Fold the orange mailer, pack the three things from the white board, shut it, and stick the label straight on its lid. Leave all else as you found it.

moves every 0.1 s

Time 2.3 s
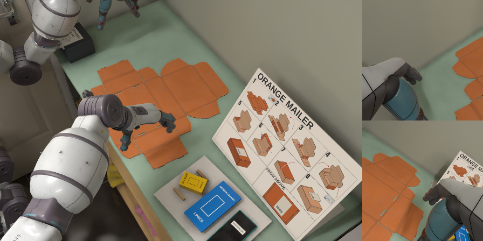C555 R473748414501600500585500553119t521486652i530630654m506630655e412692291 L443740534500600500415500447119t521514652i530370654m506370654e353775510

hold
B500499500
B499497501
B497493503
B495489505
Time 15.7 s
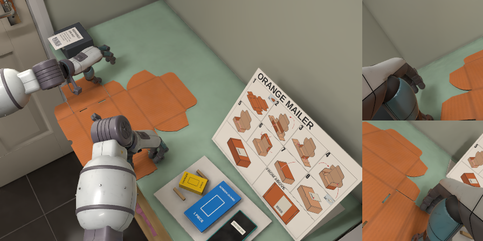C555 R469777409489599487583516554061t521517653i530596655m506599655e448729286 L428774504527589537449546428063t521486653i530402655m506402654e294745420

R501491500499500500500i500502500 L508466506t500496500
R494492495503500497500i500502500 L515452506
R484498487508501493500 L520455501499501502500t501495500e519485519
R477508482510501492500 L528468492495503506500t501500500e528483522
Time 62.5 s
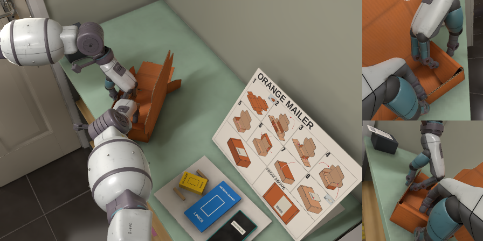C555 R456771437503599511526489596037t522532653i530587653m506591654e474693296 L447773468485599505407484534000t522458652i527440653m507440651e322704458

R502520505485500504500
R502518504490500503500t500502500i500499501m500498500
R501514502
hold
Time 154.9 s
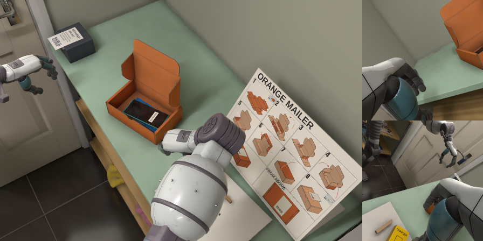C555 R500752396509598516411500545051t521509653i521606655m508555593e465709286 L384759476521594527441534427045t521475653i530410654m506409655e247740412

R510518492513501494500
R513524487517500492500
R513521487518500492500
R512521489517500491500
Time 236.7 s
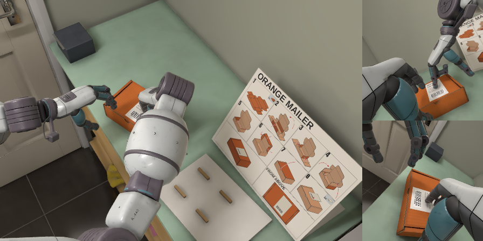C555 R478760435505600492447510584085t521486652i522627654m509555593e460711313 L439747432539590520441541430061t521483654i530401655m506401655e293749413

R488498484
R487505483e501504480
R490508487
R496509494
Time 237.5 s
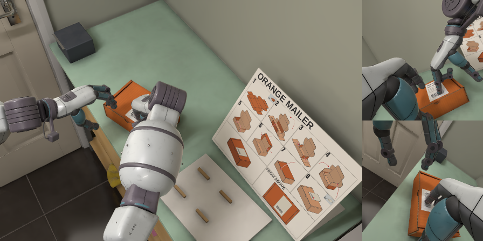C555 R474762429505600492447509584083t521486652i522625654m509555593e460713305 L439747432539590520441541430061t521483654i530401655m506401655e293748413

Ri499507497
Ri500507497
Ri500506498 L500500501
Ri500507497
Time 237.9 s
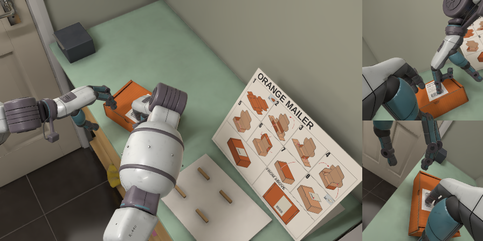C555 R474762429505600493447509585084t521486652i521626654m509555593e460714305 L439747432539590520441541430061t521483654i530401655m506401655e293749413

Ri500508497
R499504501 L500500501
Ri500508497 L499500501
Ri500508497
Ri500508497
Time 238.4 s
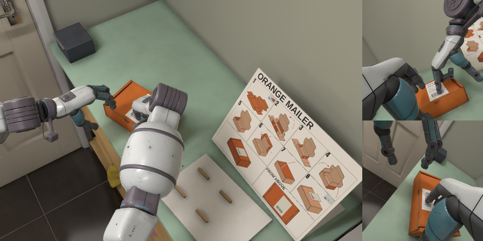C555 R474763428505600493447509585085t521486652i521628653m509555593e460714305 L438747432539590520441541430061t521483654i530401655m506401655e293749413

Ri500508497
hold
R499502503 L498499500t500501500
R501496505 L491496498t500505500i500496500m500496500
R504491509 L483494495t500508500i500492500m500492500e486499502
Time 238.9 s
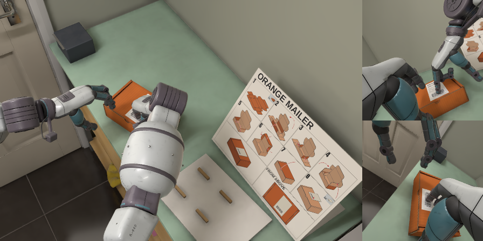C555 R474762429505600492447509584088t521486652i521633651m509555593e460713306 L437746431539590520441541430063t521484654i530400655m506400655e292749413

R511488515i500502499 L478493494t500511500i500490500m500490500e482499502
R516492520i500496502 L478493493t500511500i500489500m500489500e482499501
R518500522i500494502 L479493493t501511500i500489500m500489500e482499500
R516506521i500495502 L480493493t501511500i499489500m500489500e483499500
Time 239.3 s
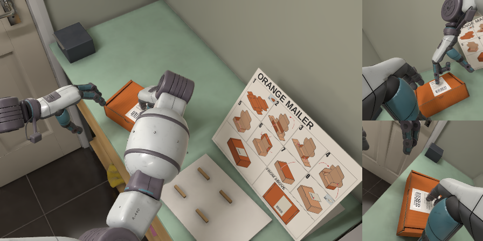C555 R479759436505599491447510584087t521486652i521631652m509555593e461710315 L429743429539590520442541430090t521497654i530387655m506387655e284748413

R510509513 L479494493t500512499i499489499m500489499e482499500
R503509504 L481495494t500511499i500491500m500489500
R500507499 L488495496t500510498i500494499m500490499
R500506499 Li500494499m500493500
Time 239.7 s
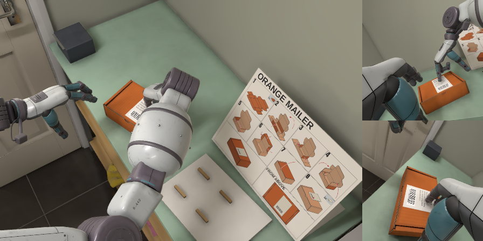C555 R482762439505600492447510584086t521486652i521630653m509555593e460709319 L421740426539590520442541430117t521511653i530374654m506373655e279748413

Lm500497500
R500505500 Lt500501500
R500505500
hold
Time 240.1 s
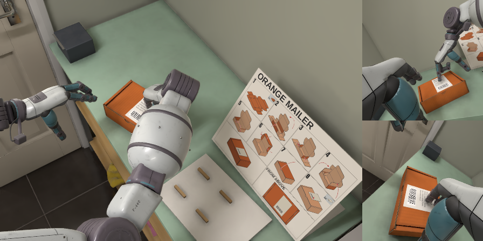C555 R482762439505600493447509585086t521486652i521630653m509555593e460709319 L421740426539590520441541430119t521514652i530370653m505370655e278748413

hold
R500497500
R500487500i501500500
R505475500
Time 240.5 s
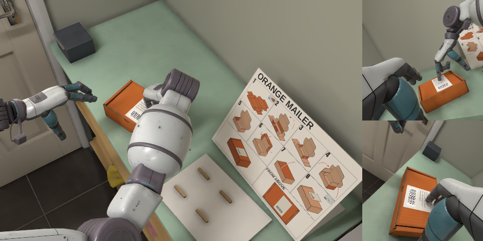C555 R482761439505600492447509585086t521486652i521629653m509555593e460709318 L421741426539590519441541430119t521514652i530370653m505370655e278748413

R512465499499501499500
R519461497
R523460496499501500500
R526459496499502501500
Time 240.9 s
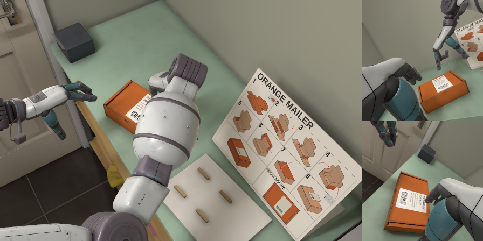C555 R488745438506599491448510585084t521486652i522627654m509555593e464702319 L421740426539590520441541430119t521514652i530370653m505370655e279748413

R527459497
R520470498500501500500
R509486499
R501499499
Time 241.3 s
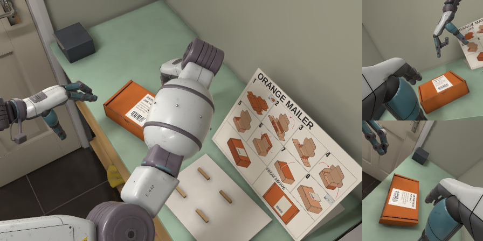C555 R496733438505599491450510586084t521486652i522627654m509555593e468696321 L421740426539590520441541430119t521514652i530370653m505370655e279748413

hold
hold
hold
hold
hold
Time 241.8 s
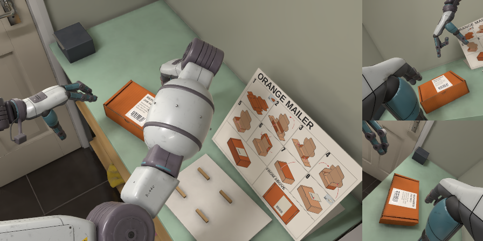C555 R496733437505599491450510586084t521486652i522627654m509555593e468696321 L421740426539590520441541430119t521514652i530370653m505370655e279748413

R499501501
hold
hold
hold
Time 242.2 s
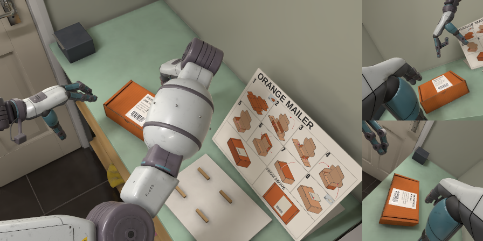C555 R496734438505599491450510586084t521486652i522627654m509555593e468696321 L421740426539590520441541430119t521514652i530370653m505370655e279748413

hold
hold
hold
hold
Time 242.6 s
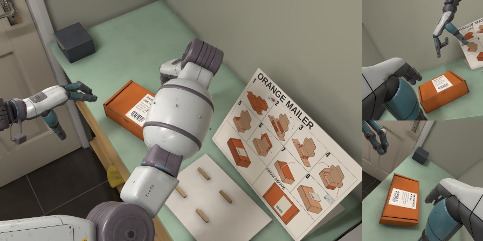C555 R496733438505599491450510586084t521486652i522627654m509555593e468696321 L421740426539590520441541430119t521514652i530370653m505370655e279748413

hold
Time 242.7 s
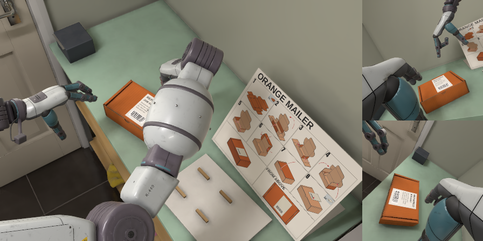C555 R496733438505599491450510586084t521486652i522627654m509555593e468696321 L421740426539590520441541430119t521514652i530370653m505370655e279748413

hold
hold
hold
hold
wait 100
done
